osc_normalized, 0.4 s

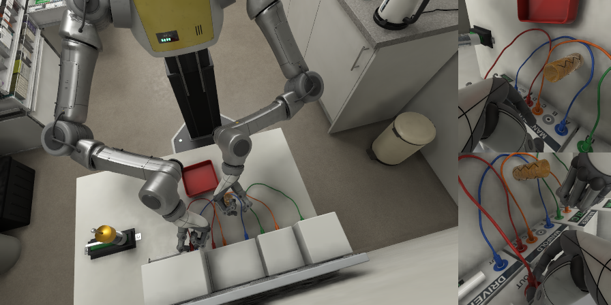R 767 -126 1022, 70 -32 -64, 2 91 -42, 3, tips 17 36 122, 20 63 123, 7 48 68, -11 47 60. L 697 42 1018, 79 29 -53, 0 88 48, 9, tips 17 -33 122, 18 -70 124, 7 -47 80, -11 -43 71. Base. Camera 870 0 1811, -44 7 -90, 25 97 -5

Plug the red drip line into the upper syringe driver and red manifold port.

[-0.098, -0.007, -0.005, 0.006, -0.026, 0.042, 0.90, -0.002, -0.020, 0.001, -0.009, 0.023, 0.000, 0.000, -0.005, 0.019, 0.000, -0.007, 0.019, -0.004, 0.001, 0.003, 0.000, 0.000, 0.000, 0.82, 0.000, 0.000, 0.000, 0.000, 0.000, 0.000, 0.000, 0.000, 0.000, 0.000, 0.000, 0.000, 0.000, 0.000, 0.000]
